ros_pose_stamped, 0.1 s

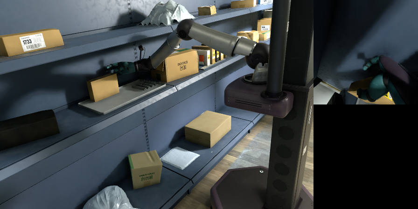R 782 264 933, -1 100 -4, 100 1 0, 53, tips 14 12 124, 24 81 125, 6 81 125, -10 40 66, -21 39 59. Base. Camera -344 1052 1258, 66 -65 -39, -73 -68 -10
pose: {position: {x: 0.7815, y: 0.2644, z: 0.9327}, orientation: {x: -0.508, y: -0.511, z: -0.488, w: 0.492}}
gripper: {position: 0.0534}
thumb: {thumb_x: 0.0145, thumb_y: 0.0124, thumb_z: 0.1240}
index: {index_x: 0.0237, index_y: 0.0809, index_z: 0.1253}
middle: {middle_x: 0.0060, middle_y: 0.0806, middle_z: 0.1248}
ring: {ring_x: -0.0096, ring_y: 0.0399, ring_z: 0.0659}
little: {little_x: -0.0212, little_y: 0.0389, little_z: 0.0594}
base: {forward: 0.0000, left: 0.0000, turn_left: 0.000}

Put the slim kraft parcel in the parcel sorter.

pose: {position: {x: 0.7820, y: 0.2688, z: 0.9068}, orientation: {x: -0.534, y: -0.535, z: -0.460, w: 0.465}}
thumb: {thumb_x: 0.0142, thumb_y: 0.0120, thumb_z: 0.1243}
index: {index_x: 0.0237, index_y: 0.0811, index_z: 0.1254}
middle: {middle_x: 0.0060, middle_y: 0.0804, middle_z: 0.1248}
ring: {ring_x: -0.0096, ring_y: 0.0397, ring_z: 0.0659}
little: {little_x: -0.0209, little_y: 0.0389, little_z: 0.0594}
base: {forward: 0.0000, left: -0.0001, turn_left: 0.000}
